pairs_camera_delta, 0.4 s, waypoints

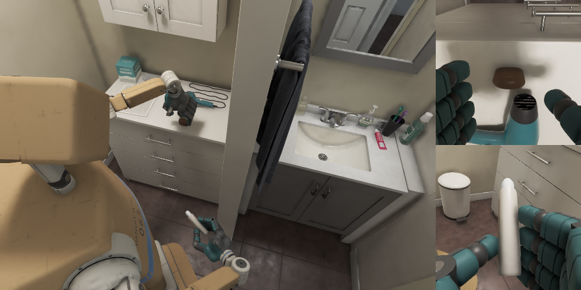R -74 385 1130, -58 -36 73, 73 -62 29, 20, tips 0 -24 179, 43 22 183, 14 22 183, -14 22 183, -43 22 183. L -203 -172 1364, 5 45 89, -97 -20 16, 93, tips 0 61 181, 43 -58 184, 14 -58 184, -14 -58 184, -43 -58 184. Camera 1916, 5 -63 -78

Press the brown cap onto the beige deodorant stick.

R: position x=+0 y=+0 z=+0 rotation rx=+0.1 ry=+0.0 rz=+0.0 grip=-15 thumb thumb_x=+0 thumb_y=+21 thumb_z=-8 index index_x=+0 index_y=-10 index_z=-3 middle middle_x=+0 middle_y=-12 middle_z=-4 ring ring_x=+0 ring_y=-12 ring_z=-4 little little_x=+0 little_y=-10 little_z=-3 | L: position x=+1 y=+19 z=+31 rotation rx=-0.3 ry=+0.8 rz=+1.1 grip=-14 thumb thumb_x=+0 thumb_y=-4 thumb_z=+0 index index_x=+0 index_y=+4 index_z=-1 middle middle_x=+0 middle_y=+4 middle_z=-1 ring ring_x=+0 ring_y=+4 ring_z=-1 little little_x=+0 little_y=+4 little_z=-1
